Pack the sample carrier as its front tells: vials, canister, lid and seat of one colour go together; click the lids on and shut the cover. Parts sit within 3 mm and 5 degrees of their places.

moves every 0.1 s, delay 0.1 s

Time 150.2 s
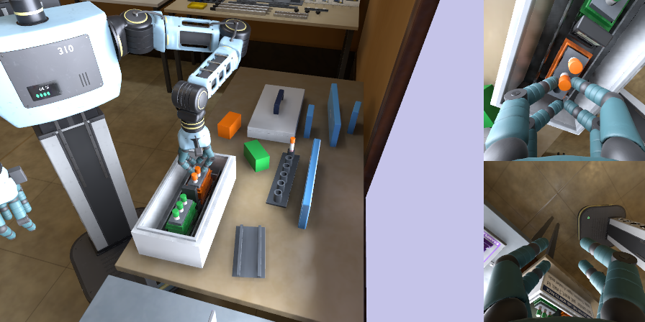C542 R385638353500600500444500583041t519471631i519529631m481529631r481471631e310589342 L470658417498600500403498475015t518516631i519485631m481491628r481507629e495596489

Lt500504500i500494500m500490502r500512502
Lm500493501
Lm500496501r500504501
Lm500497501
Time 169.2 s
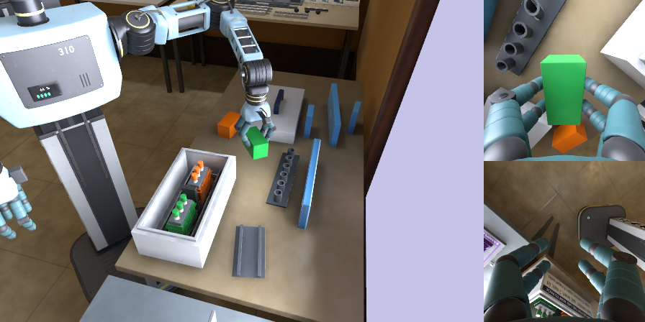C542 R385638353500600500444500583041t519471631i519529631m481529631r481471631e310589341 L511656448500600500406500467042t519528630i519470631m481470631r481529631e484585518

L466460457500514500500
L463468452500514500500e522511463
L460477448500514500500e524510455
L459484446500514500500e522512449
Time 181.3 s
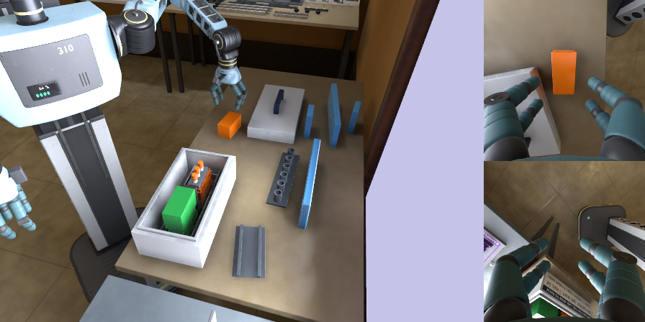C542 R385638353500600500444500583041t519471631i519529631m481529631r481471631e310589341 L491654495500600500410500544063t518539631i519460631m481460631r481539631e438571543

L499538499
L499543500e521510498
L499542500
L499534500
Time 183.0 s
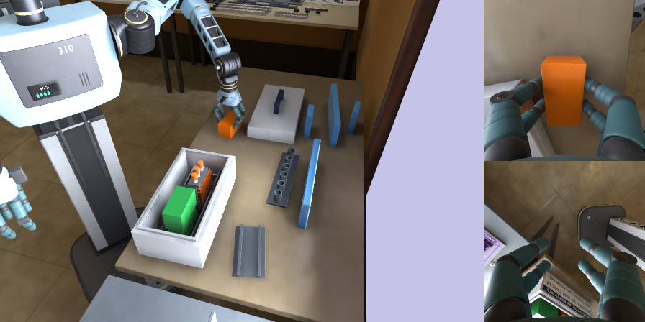C542 R385638353500600500444500583041t519471631i519529631m481529631r481471631e310589341 L491674495500600500410500544044t519529631i519469631m481470631r481529631e449575541

hold
hold
L499498500t500467485r500452472
L499490500i500550471m500550471
L499480500
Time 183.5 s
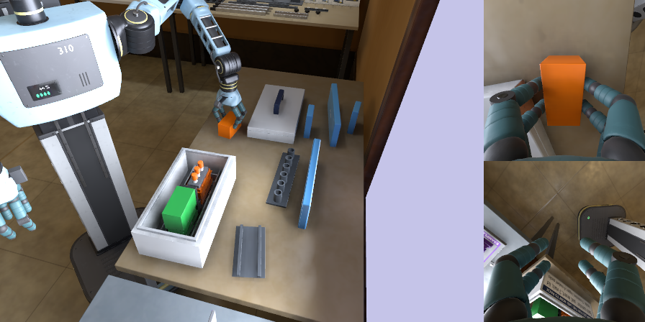C542 R385638353500600500444500583041t519471631i519529631m481529631r481471631e310589341 L491674495500600500410500544042t519528630i519469631m481470631r481528631e449575541

L499463499500499500500e480493504
L500447496500498500500e475492505
L502436491499497500500e476494504
L504432484500496500500e487495502
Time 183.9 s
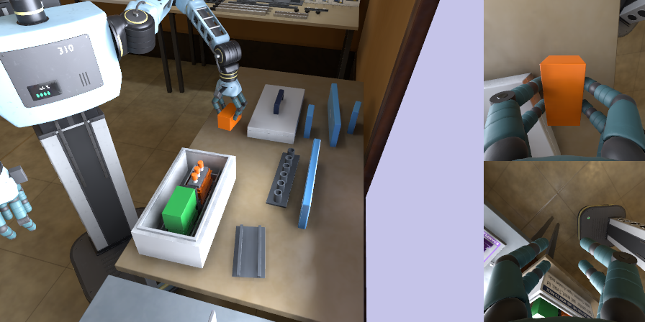C542 R385638353500600500444500583041t519471631i519529631m481529631r481471631e310589341 L491662494500600500410500543042t519528630i519469631m481470631r481528631e444573542

L508436473500496501500e508501498
L513445460500496501500
L517461447500496500500
L518476437500496500500
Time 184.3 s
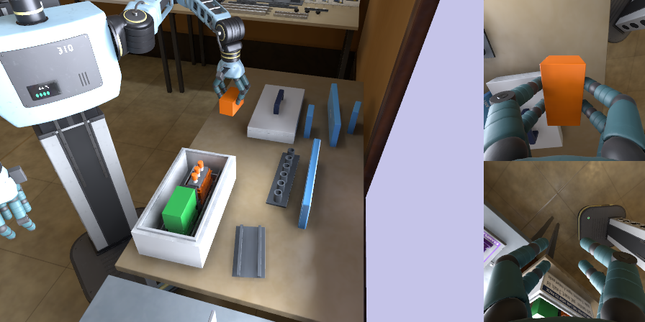C542 R385638353500600500444500583041t519471631i519529631m481529631r481471631e310589341 L494642485500600500408500539042t519528630i519469631m481470631r481528631e444572542

L512488431499496500500
L504495427499496500500t500468486
L492498427499495500500
L482499428499495499500
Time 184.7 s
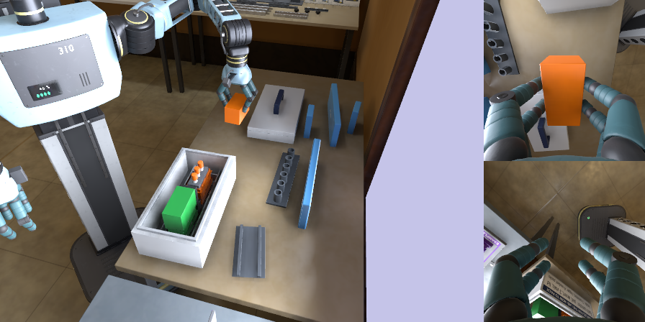C542 R385638353500600500444500583041t519471631i519529631m481529631r481471631e310589341 L498638463499600500406499535042t519528630i519469631m481470631r481528631e464575534

L472499431499495499500
L465499433499496500500
L460500436499496500500
L456501438499496500500
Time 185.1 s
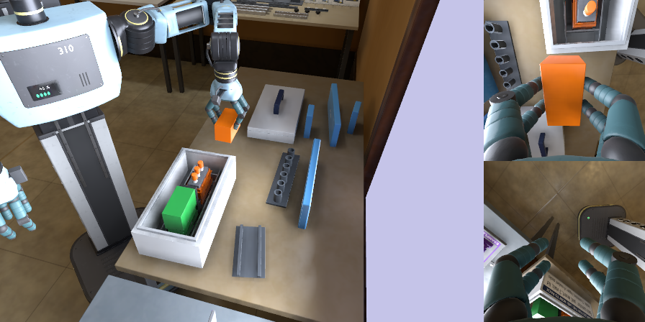C542 R385638353500600500444500583041t519471631i519529631m481529631r481471631e310589341 L490638441500600501405500530042t519528630i519469631m481470631r481528631e482582519

L455503440499496500500e532527432
L456504443499496500500e525523430
L464507454
L473510467
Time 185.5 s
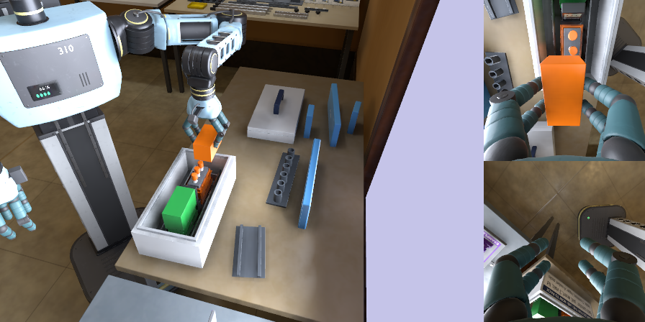C542 R385638353500600500444500583041t519471631i519529631m481529631r481471631e310589341 L476639422500600501403500526042t519528630i519469631m481470631r481528631e493591498

L484508482
hold
hold
L499500500499500500500
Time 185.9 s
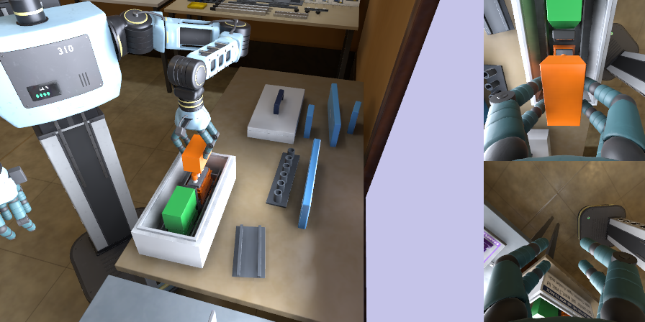C542 R385638353500600500444500583041t519471631i519529631m481529631r481471631e310589342 L471642415500600500403500525042t519528630i519469631m481470631r481528631e496595488

hold
hold
L498505498
L497512496
L497523493500501499500
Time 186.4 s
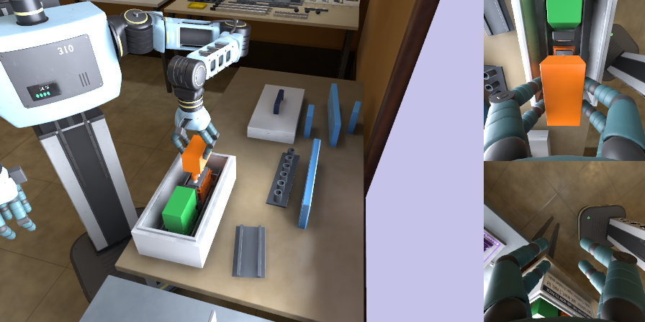C542 R385638353500600500444500583041t519471631i519529631m481529631r481471631e310589342 L471642415500600500403500525042t519528630i519469631m481470631r481528631e496595487

L497531492
L498532494
L498527497
L499521500
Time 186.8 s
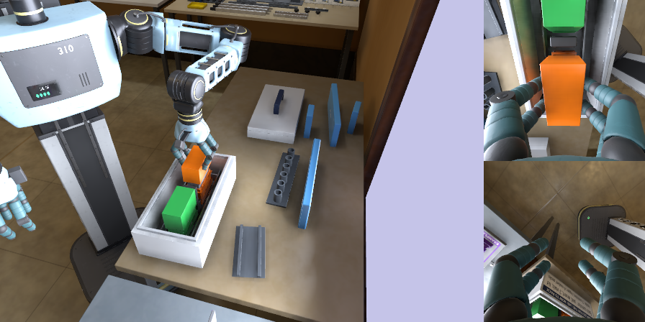C542 R385638353500600500444500583041t519471631i519529631m481529631r481471631e310589342 L470651413500600500403500526042t519528630i519469631m481470631r481528631e496598485

L499516501
hold
L499505501
hold
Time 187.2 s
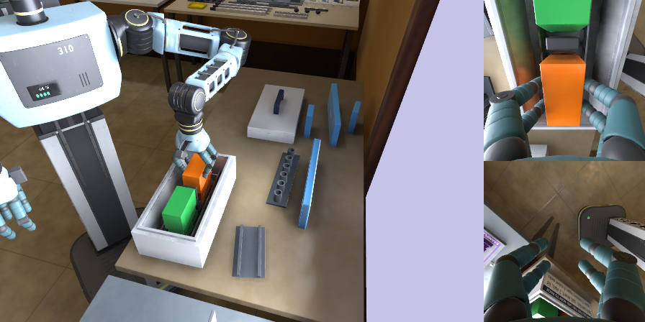C542 R385638353500600500444500583041t519471631i519529631m481529631r481471631e310589342 L470657412501600500403501526042t519528630i519469631m481470631r481528631e495600485

hold
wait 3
L500504501
L500509501
L500512501
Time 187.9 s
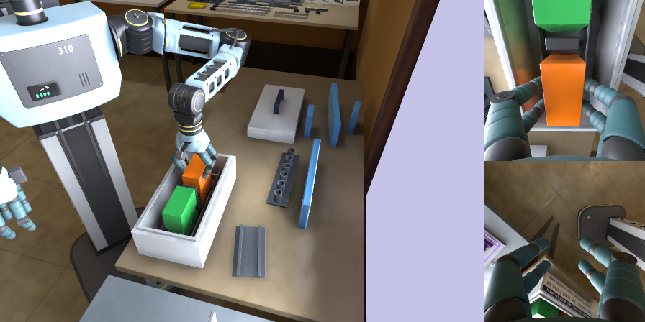C542 R385638353500600500444500583041t519471631i519529631m481529631r481471631e310589342 L470657412501600500403501526042t519528630i519469631m481470631r481528630e495601485

L500515501
hold
L500514501
Lt500467485r500452472
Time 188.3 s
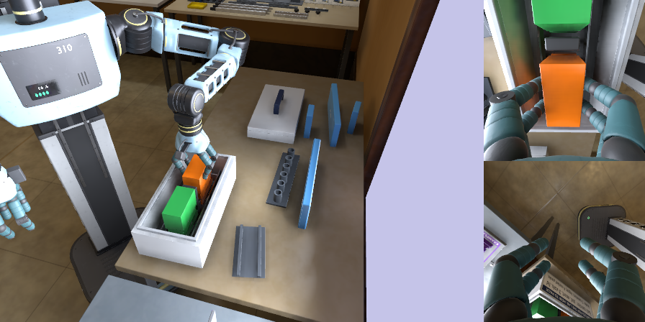C542 R385638353500600500444500583041t519471631i519529631m481529631r481471631e310589341 L470658412501600499403502526042t519527630i519469631m481470631r481528630e495601485

L500513501
L500507501
L500500501
L500495501
L500490501
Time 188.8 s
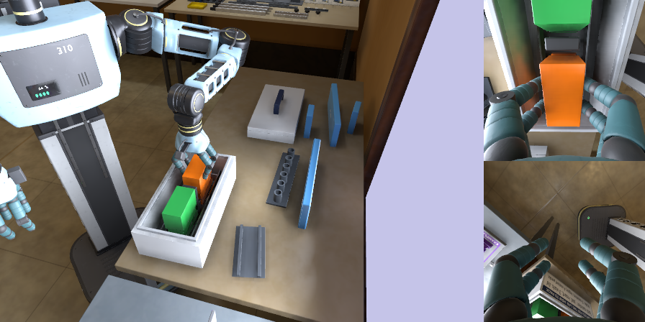C542 R385638353500600500444500583041t519471631i519529631m481529631r481471631e310589341 L470658412501600500403501526042t519527630i519469631m481470631r481528630e495601484

L499488501
L498488501
hold
hold
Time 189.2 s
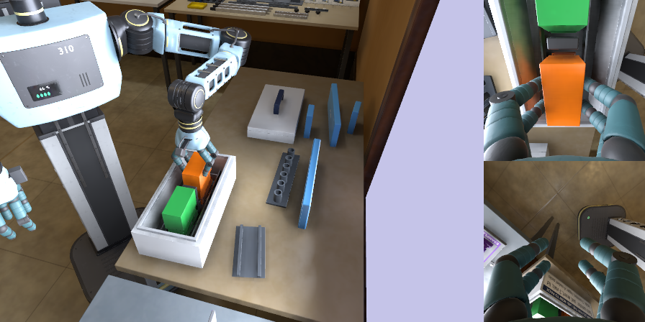C542 R385638353500600500444500583041t519471631i519529631m481529631r481471631e310589342 L470655412501600500403501526042t519527630i519469631m481470631r481528630e495600485

hold
hold
L499503500500501499500
L499507500
L499508500
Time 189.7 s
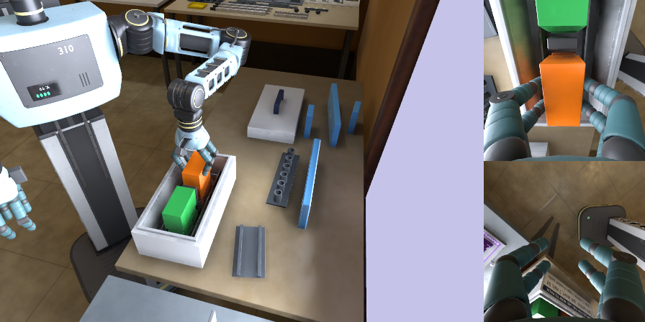C542 R385638353500600500444500583041t519471631i519529631m481529631r481471631e310589342 L470655412501600500403501526042t519527630i519469631m481470631r481528630e495600484

L500507500500501500500
hold
L499501501
hold
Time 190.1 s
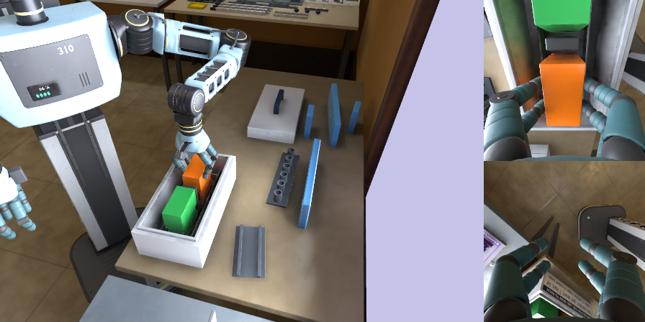C542 R385638353500600500444500583041t519471631i519529631m481529631r481471631e310589342 L470657412501600501404501527042t519527630i519469631m481470631r481528630e495601484

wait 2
Lt500482494i500529490m500529490r500472490
Lt500501500i500501500m500499500r500499500
Lt500502500i500498500m500498500r500502500
Lt500504500i500496500m500496500r500504500
Lt500510501i500491500m500491500r500511500
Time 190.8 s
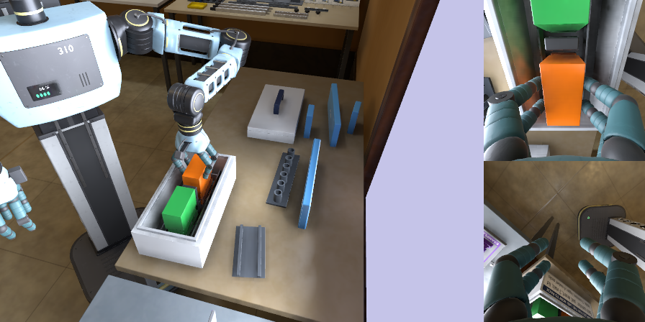C542 R385638353500600500444500583041t519471631i519529631m481529631r481471631e310589342 L470657412501600500404501527047t519530630i519467631m481467631r481530631e495601484

Lt500525500i500476499m500477499r500525499
Lt500521501i500481500m500481500r500522500
Li500487500r500515500
Li500496500r500505500
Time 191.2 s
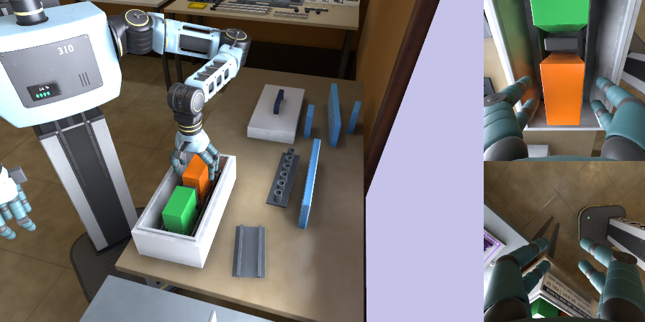C542 R385638353500600500444500583041t519471631i519529631m481529631r481471631e310589342 L470657412501600500404501527087t519552631i519448631m481449631r481551631e495601484

Lt499501500
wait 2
L500496501
L500489501
L501479502
L504469505500499500500
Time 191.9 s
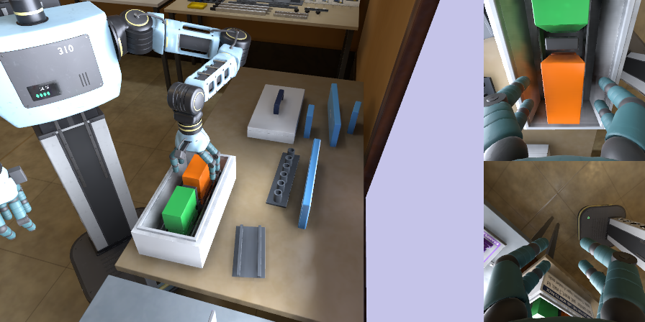C542 R385638353500600500444500583041t519471631i519529631m481529631r481471631e310589342 L470656412501600500404501527091t518554631i519446631m481446631r481553631e495600484

L513467513500494500500
L527471526500488500500
L539481538500481500500
L547489545501476500500
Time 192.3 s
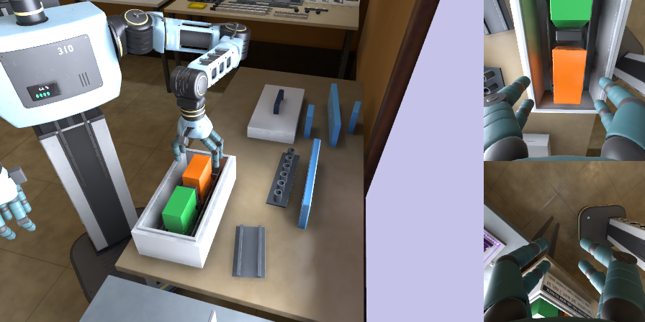C542 R385638352500600500444500583041t519471631i519529631m481529631r481471631e310589342 L474647415501600500402501522091t518554631i519446631m481446631r481553631e495596489

L550495548501473500500
L552498549501471500500
L552499549500470499500
L552499549500470499500
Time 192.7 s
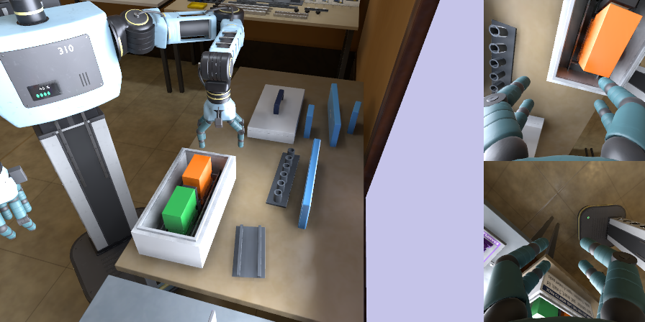C542 R385638353500600500444500583041t519471631i519529631m481529631r481471631e310589342 L490644430500600500400500494091t518554631i519446631m481446631r481553631e490589506

L552499550500470499500
L552499550500470500500
L552500550500470500500e483490522
L551500549501470500500
